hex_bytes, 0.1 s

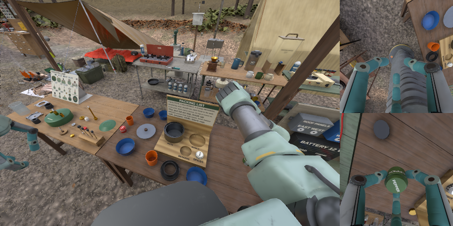R 457 636 300, 0 100 0, -92 0 39, 45, tips 0 -31 146, 27 15 146, -26 15 146. L -403 294 148, 0 100 0, 26 0 96, 40, tips 0 28 147, 24 -14 147, -24 -14 147. Base. Head -15 42. Camera 758, 0 67 74, 100 0 0

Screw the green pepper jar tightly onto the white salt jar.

7DB8AB7DE7FB8015F1CA2800800800800800800800800800800800800800800800B73800800800800800800800800800800800800800800
